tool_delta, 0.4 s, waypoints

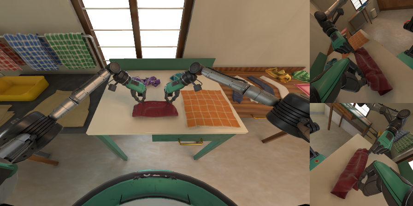R 90 458 396, 0 100 -4, -100 0 0, 0, tips 16 40 122, 16 55 123, 7 45 63, -10 43 56, -22 42 51. L -84 453 391, 1 100 -4, -100 1 0, 0, tips 16 -40 123, 17 -55 124, 7 -45 63, -10 -43 56, -22 -42 51. Base. Head 0 48. Camera 1392, 0 77 64, 100 0 0

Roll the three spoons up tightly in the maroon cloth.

R482500520500514500500t500507497i501492497m500500500r500499500l500500500 L482501519499514500500t500489496i502510496m500500500r499500500l500500500 B500500500
